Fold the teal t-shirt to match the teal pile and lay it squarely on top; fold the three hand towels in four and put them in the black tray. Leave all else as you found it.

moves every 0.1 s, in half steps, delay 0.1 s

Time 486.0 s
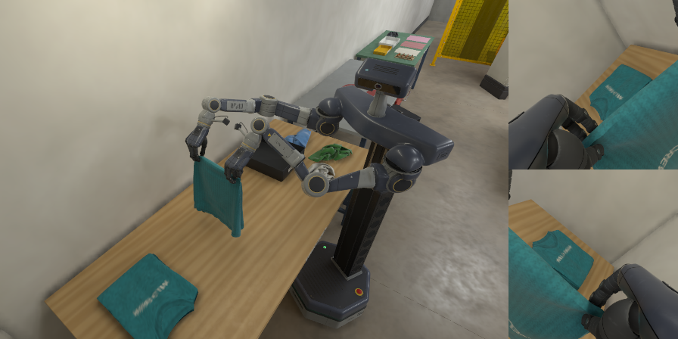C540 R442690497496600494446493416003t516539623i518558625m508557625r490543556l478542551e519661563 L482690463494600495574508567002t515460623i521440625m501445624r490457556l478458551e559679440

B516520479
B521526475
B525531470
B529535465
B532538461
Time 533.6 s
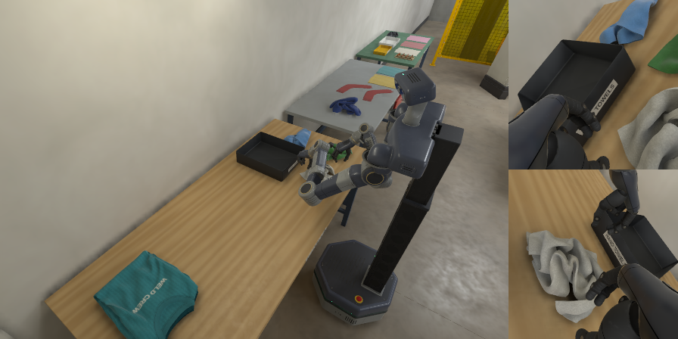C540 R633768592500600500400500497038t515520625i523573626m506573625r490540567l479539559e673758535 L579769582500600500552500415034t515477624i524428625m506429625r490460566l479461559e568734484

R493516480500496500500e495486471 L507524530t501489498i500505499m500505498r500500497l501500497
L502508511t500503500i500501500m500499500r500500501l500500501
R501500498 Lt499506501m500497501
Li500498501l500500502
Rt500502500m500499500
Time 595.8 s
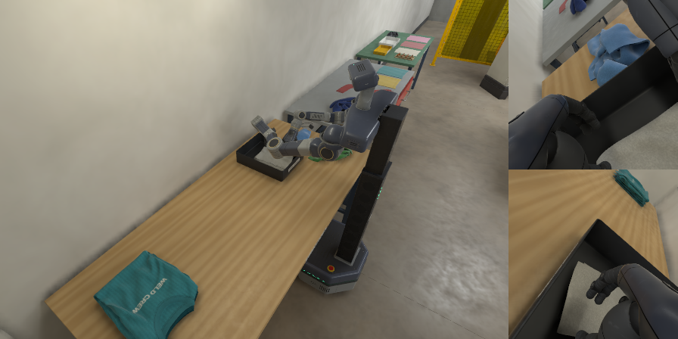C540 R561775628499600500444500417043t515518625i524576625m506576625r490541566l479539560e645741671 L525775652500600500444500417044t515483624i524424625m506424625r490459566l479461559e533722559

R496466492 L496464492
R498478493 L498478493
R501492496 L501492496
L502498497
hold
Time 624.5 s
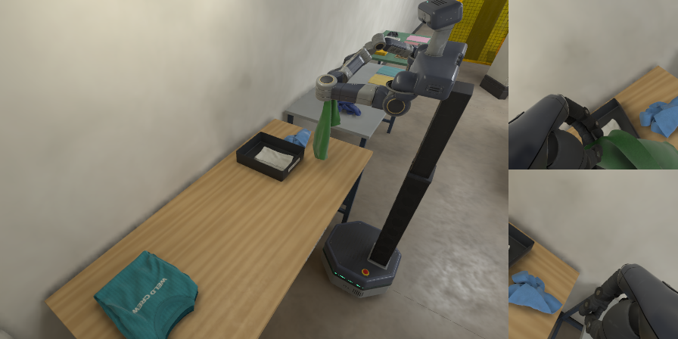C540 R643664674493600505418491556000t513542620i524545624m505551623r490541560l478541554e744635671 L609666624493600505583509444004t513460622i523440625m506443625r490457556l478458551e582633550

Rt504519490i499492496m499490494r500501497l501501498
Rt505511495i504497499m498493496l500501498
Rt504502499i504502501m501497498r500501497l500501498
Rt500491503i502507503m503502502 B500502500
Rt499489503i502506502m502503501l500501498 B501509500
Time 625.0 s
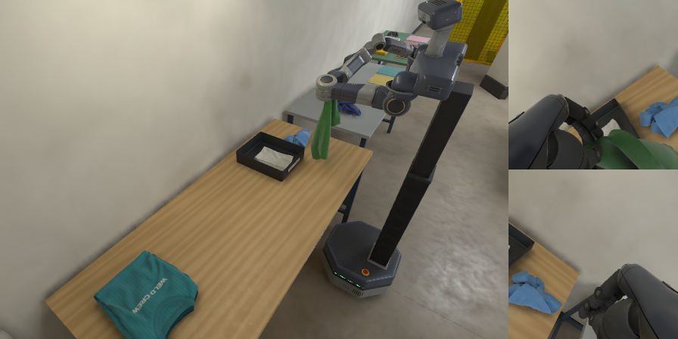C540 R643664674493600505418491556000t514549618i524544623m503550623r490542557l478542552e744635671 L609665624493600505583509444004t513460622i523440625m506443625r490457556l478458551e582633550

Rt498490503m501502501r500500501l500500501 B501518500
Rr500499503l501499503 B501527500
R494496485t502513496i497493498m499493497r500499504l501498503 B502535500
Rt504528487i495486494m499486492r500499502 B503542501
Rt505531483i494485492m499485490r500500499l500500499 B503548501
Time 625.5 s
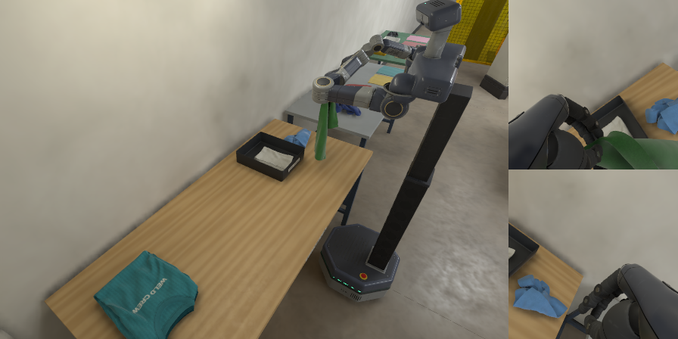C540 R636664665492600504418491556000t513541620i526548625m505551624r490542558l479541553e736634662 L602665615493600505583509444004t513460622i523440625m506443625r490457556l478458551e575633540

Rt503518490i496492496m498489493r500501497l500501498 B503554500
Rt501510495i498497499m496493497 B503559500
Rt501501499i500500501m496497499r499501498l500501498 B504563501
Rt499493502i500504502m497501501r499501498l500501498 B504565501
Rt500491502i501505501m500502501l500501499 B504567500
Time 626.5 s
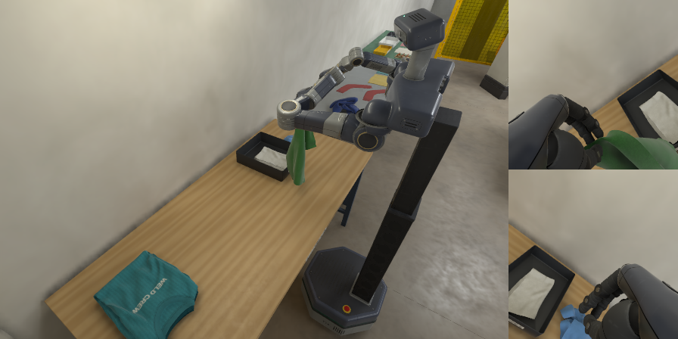C540 R595664613493600505417491556000t514539620i526551626m505553625r490542557l478541552e695635608 L562665563493600505583509445004t513460622i523440625m506443625r490457556l478458551e534633487

Rt503519491i496492496m498490494r500501497 B503551501
Rt501511495i498496498m497494497l500501498 B502545501
Rt501502499i500498500m500498499r500501498l500501498 B502538500
Rt499489504i500504502m502504503r500501498l500501498 B502530500
Rt498487504i500504502m501505503 B502521500
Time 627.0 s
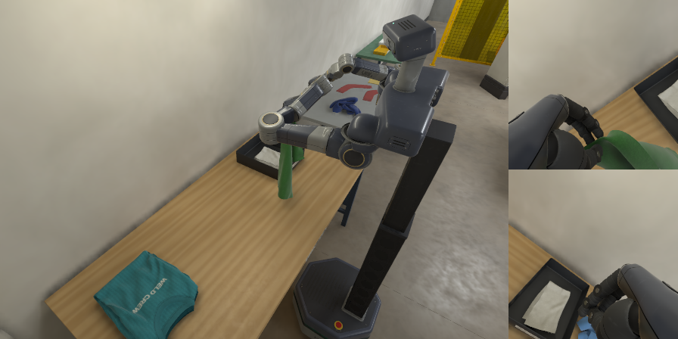C540 R576664588493600505417491556000t516551617i526547624m504548623r490543556l478541551e678635587 L543665538493600505583509445004t513460622i523440625m506443625r490457556l478458551e518633465

Rr500499501l501500501 B501513500
Rr500499503l501499503
Rt498490503r500499504l501499504
Rr500499503l501499503
Rt498492502r500499502
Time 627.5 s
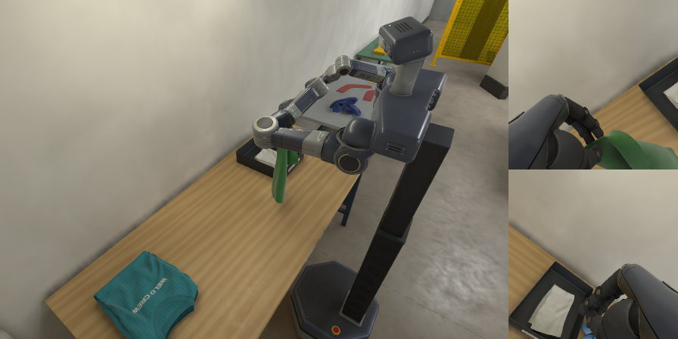C540 R573664583493600505417491555000t515546618i525549625m505549624r490542557l478541552e674635582 L539665533493600505583509445004t513460622i523440625m506443625r490457556l478458551e514633460

Rt500506498i499498499m500497498
Rt503522491i497490496m499489494
Rt505533483i495485492m499484489r500501499l500500499 L498498493
Rt505525487i496490494m500488492r500501497l500500498
Rt503514493i499495497m501492495
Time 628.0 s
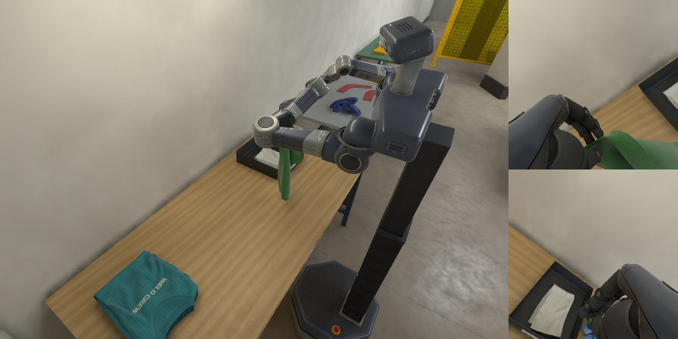C540 R573664584493600505417491555000t514547619i523544624m504549623r490542560l479540554e674635582 L540665534493600505583509445004t513460622i523440625m506443625r490457556l478458551e514633460

Rt503506497i504497500m499495498r500501497l500501498
Rt503497500i506503502m498498499l500501498
Rt501490502i503507503m500501501r499501498l500501498
Rr499500500l500501500
Rr500499502l501500502
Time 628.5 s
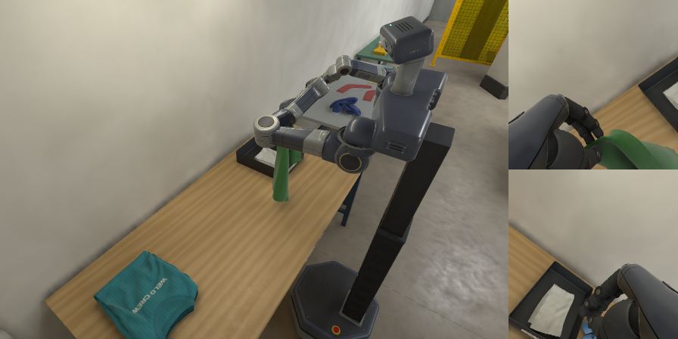C540 R573664584492600504417491556000t513545619i525548625m505552625r490543556l478542551e674635582 L540665534493600505583509445004t513460622i523440625m506443625r490457556l478458551e514633460

Rt501511497i498494498m500494497r500499504l501499503
Rt504527489i495486494m500486492r500499502
R499510492496500502500t502517493i496490495m499489493r500500502 L496498489e494494488
R495530484491500506500t501506498i498500499m501497497r500499503l500500502 L484498478500496500500e488482473
R491546476485500506500t499488505i501511503m502508503r500498504l501497503 L473498467500494500500e487480465
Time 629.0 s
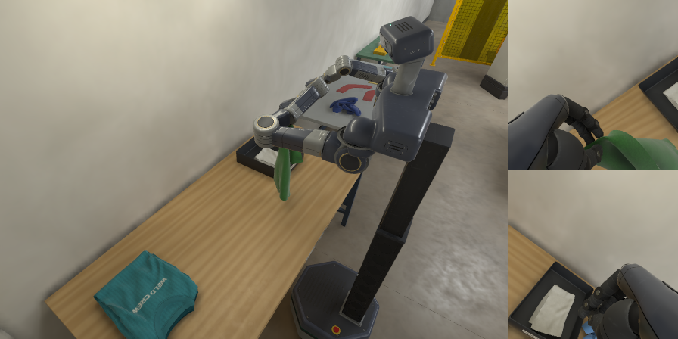C540 R573665583492600503417491556000t515551617i525544623m503546622r490542559l479541553e674636582 L539665533493600505583509445004t513460622i523440625m506443625r490457556l478458551e513632459

R487554470482498507500t499483506i502513504m502512504r500498504l501498504 L467498460500492500500e484488458
R484560465481498508500t498481505i501512502m501513503r500499503 L467498457500492500500e484498455
R483562462480500510500t498486503i500509501m502509502r500500502l500500502 L464498458500492500500e485504454
R482562461477500510500t500492501i500508500m501506500r500500502 L463498457500492500500e489490452
R480562457477500510500i499504500m501503500l500500501 L462500454500492500500e491472443
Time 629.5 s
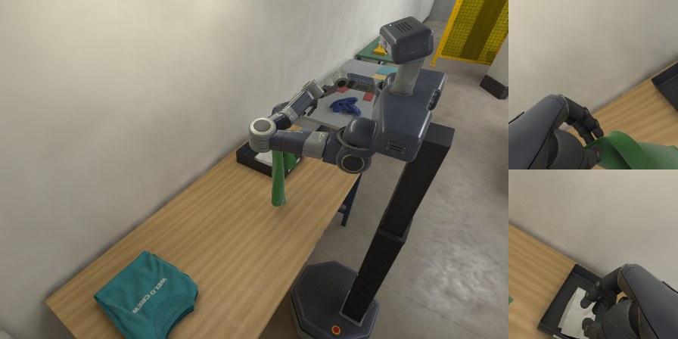C540 R568681575484598486417495556012t513533622i526560627m505561626r490540564l479539558e675650579 L530665524493600505587509451004t513460622i523440625m506443625r490457556l478458551e509630447

R478562453477500510500t501495501i498504499m500505500 L461498453500490500500e490480440
R477560450474498511500m500503500 L461498453500490500500e492498444
R474556448476498512500t501496501i499504500m500504500 L459498451500490500500e495506446
R472552444478500513500t501498501i499503500 L459498451499490502500e497506448
R471550443478500513500t501497500i500503499m500503499 L461498453499490502500e498502446
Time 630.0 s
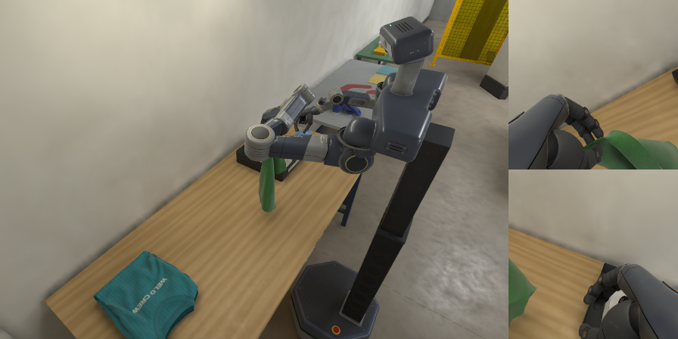C540 R561698562475590464417499556025t514526624i524567626m506567626r490540566l479539559e674668573 L519665512492600504591509459004t513460622i523440625m506443625r490457556l478458551e507627432

R469548441478500513500t500498500i500502499 L462500454500492500500
R469544439479500514500t500497500i500503500m500503500 L463500457500492500500
R467540437481500516500 L463498457500490500500
R467536437480500513500t500497500i500503500m500503500 L466498459500490500500
R467534437482500511500t500498500 L469498461500492500500e507504458
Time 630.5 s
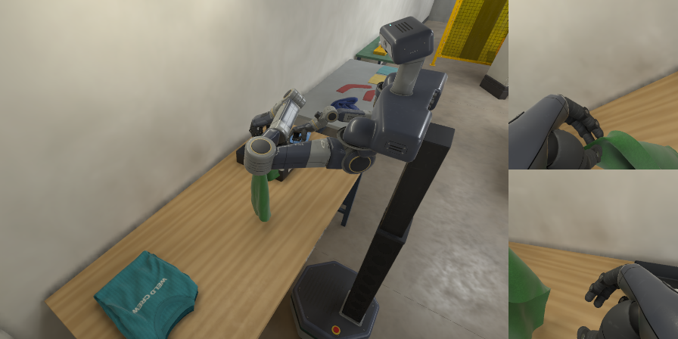C540 R551710545464576446417500556033t515522624i524571626m506571625r490540566l479539559e670683562 L508665500492600503594509467004t513460622i523440625m506442625r490457556l478458551e507629417

R467530440483500512500t500498500i500502500m500502500 L469498464500492500500e509496462
R469526441483500512500 L473498467500492500500
R473522447484500511500t500498500i500502500m500502500 L476498472499492502500
R475516451486502509500 L479498474499494502500
R482510464491502506500 L484500481500496500500
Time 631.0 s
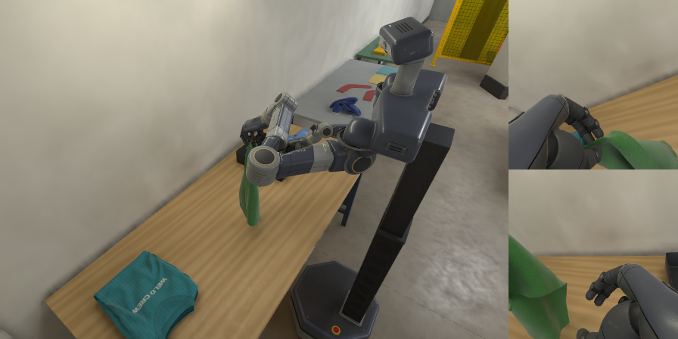C540 R542717530457563435417500555038t515520624i524574626m506574625r490540566l479539559e664694552 L499665491492600502596509473004t512460622i523440625m506442625r490457556l478458551e509629407

R493504482 L494498491
hold
hold
hold
hold
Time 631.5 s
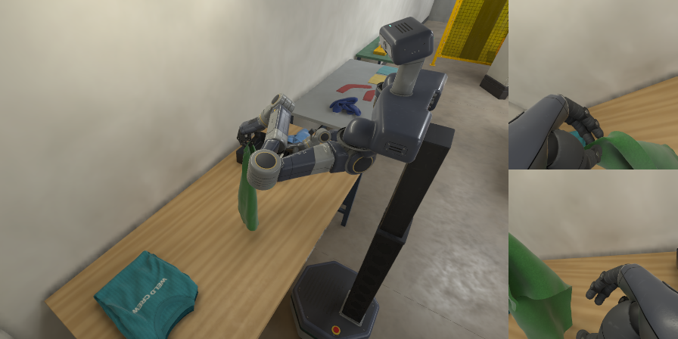C540 R538719523454558432417500556041t514519624i524575625m506575625r490540566l479539559e662697549 L496665488492600502597509476004t512460622i523440625m506442625r490457556l478458551e510630404

hold
R504500501 L504498498
hold
hold
hold
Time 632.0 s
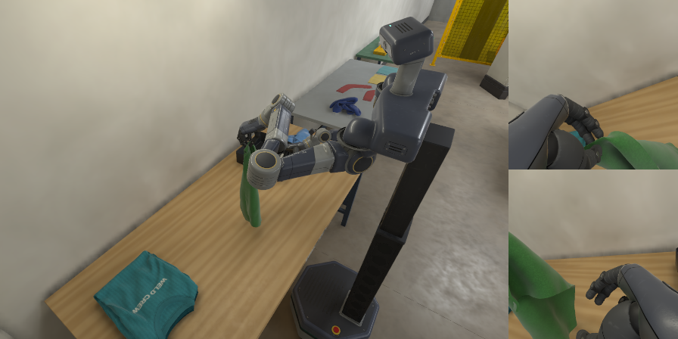C540 R539719524454558432417500556041t514519624i524575625m506575625r490540566l479539559e663696549 L497665488492600502597509476004t512460622i523440625m506442625r490457556l478458551e510630405

hold
R503498500
hold
hold
hold
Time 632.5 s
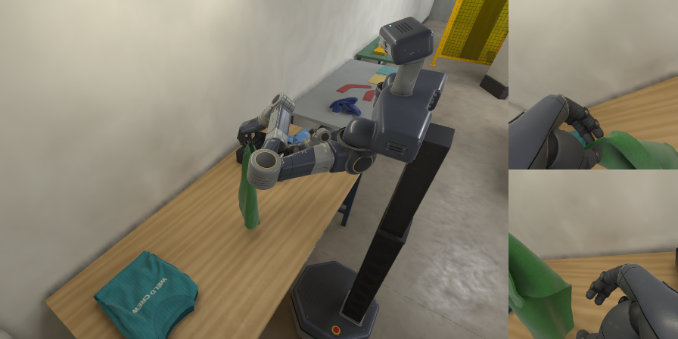C540 R539719524454558432417500556041t514519624i524575625m506575625r490540566l479539559e663696549 L497665488492600502597509476004t512460622i523440625m506442625r490457556l478458551e510630405

hold
hold
hold
hold
hold
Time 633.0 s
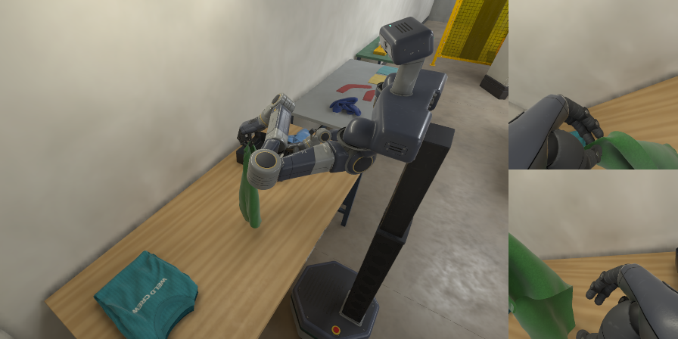C540 R539719524454558432417500556041t514519624i524575625m506575625r490540566l479539559e663696549 L497665488492600502597509476004t512460622i523440625m506442625r490457556l478458551e510630405

hold
hold
hold
hold
hold
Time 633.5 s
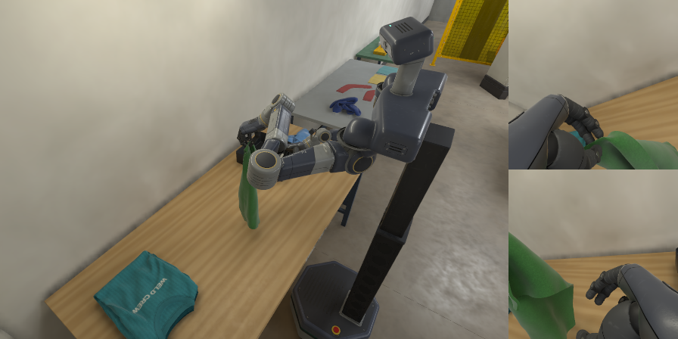C540 R539719524454558432417500556041t514519624i524575625m506575625r490540566l479539559e663696549 L497665488492600502597509476004t512460622i523440625m506442625r490457556l478458551e510630405

hold
hold
hold
hold
hold
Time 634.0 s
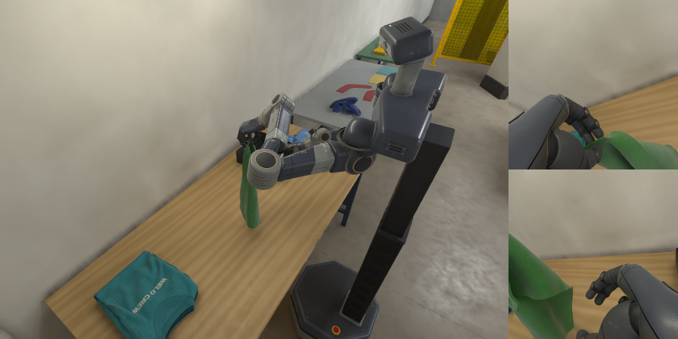C540 R539719524454558432417500556041t514519624i524575625m506575625r490540566l479539559e663696549 L497665488492600502597509476003t512460622i523440625m506442625r490457556l478458551e510630405

hold
hold
hold
hold
hold
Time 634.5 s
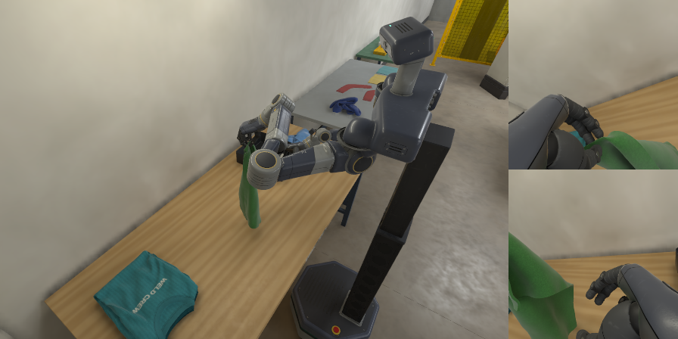C540 R539719524454558432417500556041t514519624i524575625m506575625r490540566l479539559e663696549 L497665488492600502597509476004t512460622i523440625m506442625r490457556l478458551e510630405

hold
hold
hold
hold
hold
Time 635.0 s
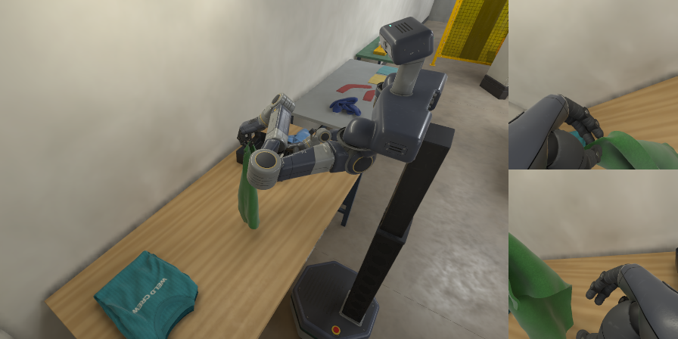C540 R539719524454558432417500556041t514519624i524575625m506575625r490540566l479539559e663696549 L497665488492600502597509476004t512460622i523440625m506442625r490457556l478458551e510630405

hold
hold
hold
hold
hold
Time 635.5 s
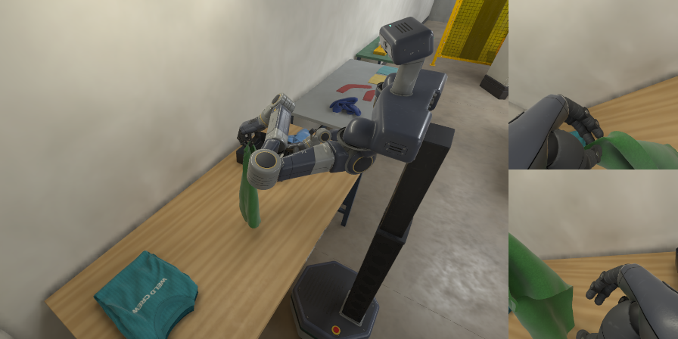C540 R539719524454558432417500556041t514519624i524575625m506575625r490540566l479539559e663696549 L497665488492600502597509476004t512460622i523440625m506442625r490457556l478458551e510630405

hold
hold
hold
hold
hold
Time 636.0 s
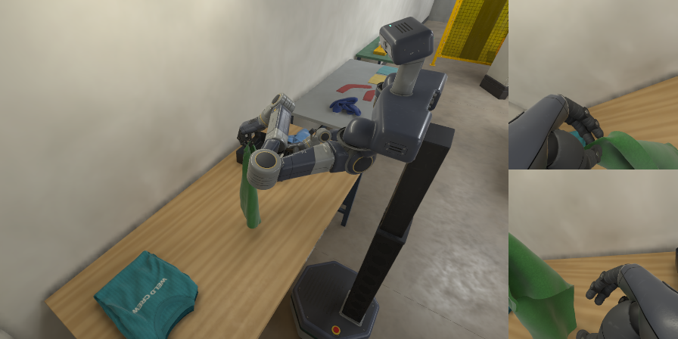C540 R539719524454558432417500556041t514519624i524575625m506575625r490540566l479539559e663696549 L497665488492600502597509476004t512460622i523440625m506442625r490457556l478458551e510630405

hold
hold
hold
hold
hold
